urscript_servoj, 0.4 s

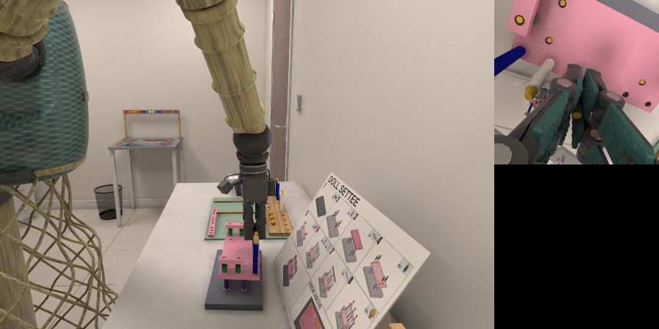R joints 122 47 20 117 -90 -41 66, 612 -356 143, 3 -1 -100, 15 99 -1, 4. Torso joints 822. Base. Camera 412 -1042 493, 25 94 -25, 97 -25 0
servoj([2.1365, 0.8140, 0.3461, 2.0450, -1.5791, -0.7081, 1.1586])
rq_move(246)
set_torso([0.822])
set_base([0.000, 0.000, 0.0000])

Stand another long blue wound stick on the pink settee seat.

servoj([2.1362, 0.8210, 0.3463, 2.0523, -1.6047, -0.7018, 1.9567])
rq_move(252)
set_base([0.000, 0.000, 0.0001])
